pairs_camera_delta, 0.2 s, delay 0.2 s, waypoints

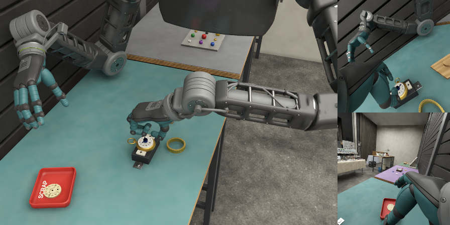R -270 -3 788, 41 87 26, -22 37 -90, 96, tips 15 -12 123, 21 106 124, 4 106 125, -13 107 122. L -59 59 875, -16 73 66, 93 34 -15, 11, tips 18 -28 106, 17 -66 108, 6 -43 74, -10 -40 66. Base. Camera 660, 0 -78 -63

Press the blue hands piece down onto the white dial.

R: position x=-1 y=+0 z=+0 thumb thumb_x=+0 thumb_y=+0 thumb_z=+0 | L: position x=+0 y=-5 z=-7 rotation rx=+2.0 ry=-2.8 rz=+3.5 grip=+1 thumb thumb_x=+0 thumb_y=+1 thumb_z=+1 index index_x=+0 index_y=+0 index_z=+0 middle middle_x=+0 middle_y=+0 middle_z=+0 ring ring_x=+0 ring_y=+0 ring_z=-1 | base forward=+0 left=+0 turn_left=+0.0
